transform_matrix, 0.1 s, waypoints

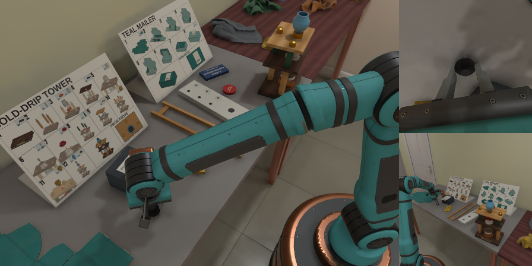R 602 443 28, 16 -13 -98, 64 77 0, 38. Camera 210 736 821, 42 -55 -72, -80 -60 0
matrix: -0.752 0.639 0.161 0.602 0.625 0.769 -0.134 0.443 -0.210 0.000 -0.978 0.028; gripper: 0.038

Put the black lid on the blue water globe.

matrix: -0.749 0.644 0.157 0.602 0.631 0.765 -0.128 0.442 -0.202 0.004 -0.979 0.028; gripper: 0.033
